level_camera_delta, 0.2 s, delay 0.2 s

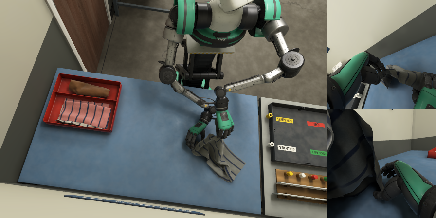R 275 1231 252, 1 57 -82, -85 -43 -32, 59, tips 15 10 124, 21 84 126, 4 84 125, -12 84 121, -28 85 109. L 351 1063 279, 8 94 -34, -21 35 91, 0, tips 18 -45 122, 22 -57 124, 4 -57 124, -13 -53 122, -28 -55 109. Base. Camera 2083, 6 93 36, 100 -7 0

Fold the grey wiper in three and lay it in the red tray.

R504501504501500501491t500504500i500496500m500496500r499496500l501496500 L499494500t501478489i499514495m500507497r500499500l500499500 B500500500
